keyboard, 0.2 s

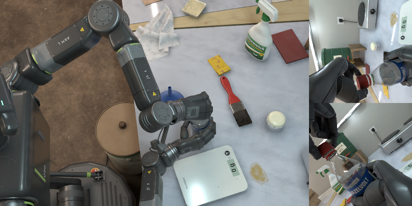R 80 1118 513, 33 8 94, 93 -18 -31, 53, tips 15 16 124, 21 85 125, 5 84 125, -12 83 122, -28 84 109. L 73 991 510, 14 67 73, -98 0 19, 13, tips 15 -28 124, 16 -67 125, 6 -44 65, -9 -41 58, -21 -41 52. Camera 1231, -6 89 46, 100 7 0

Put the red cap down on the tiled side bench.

R> e3 x15 L> d1 s1 q16 x12 middle 0 -1 -1 ring -1 -1 -2
